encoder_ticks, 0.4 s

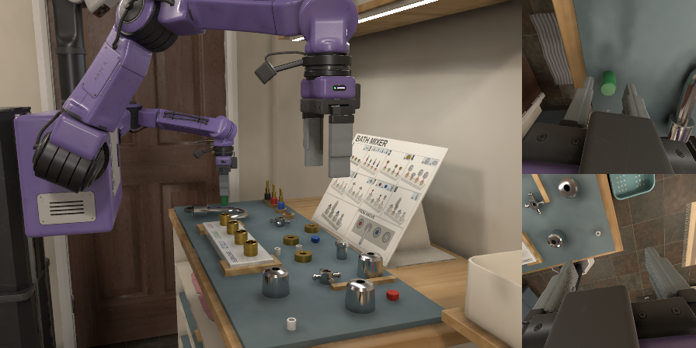R joints 152 1 -46 78 50 -98 -16, 466 -504 291, 0 0 -100, 0 -100 0, 94. L joints 142 78 33 110 -53 -97 46, 445 404 63, 0 0 -100, -17 -99 0, 42. Torso joints 721. Base. Camera 226 -1140 395, 22 96 -17, 98 -22 -1
3773,2056,1522,2937,2613,935,1866,94,3658,2937,2422,3301,1440,939,2576,42,721,0,0,2048

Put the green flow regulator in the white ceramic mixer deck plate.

3773,2055,1522,2938,2613,935,1866,94,3650,2935,2418,3303,1427,954,2569,42,721,0,0,2048
